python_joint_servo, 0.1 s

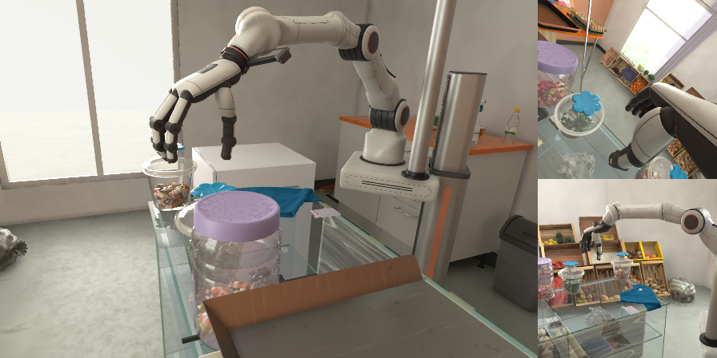R joints -68 43 52 -19 49 -2, 371 789 206, 3 10 -99, 49 86 10, 105, tips 21 3 177, 30 129 178, 6 130 178, -18 130 173, -38 132 153. Torso joints 581. Camera -18 1387 391, 35 -88 -32, -92 -38 4
arm.servo_j([-1.186, 0.756, 0.909, -0.329, 0.849, -0.028])
arm.gripper.move(0.105)
arm.move_thumb(0.021, 0.003, 0.177)
arm.move_index(0.030, 0.129, 0.178)
arm.move_middle(0.006, 0.130, 0.178)
arm.move_ring(-0.018, 0.130, 0.173)
arm.move_little(-0.038, 0.132, 0.153)
torso.move(0.581)

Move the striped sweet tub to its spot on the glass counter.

arm.servo_j([-1.136, 0.734, 0.929, -0.387, 0.910, 0.011])
arm.move_thumb(0.021, 0.004, 0.177)
arm.move_middle(0.006, 0.130, 0.177)
arm.move_little(-0.039, 0.132, 0.153)
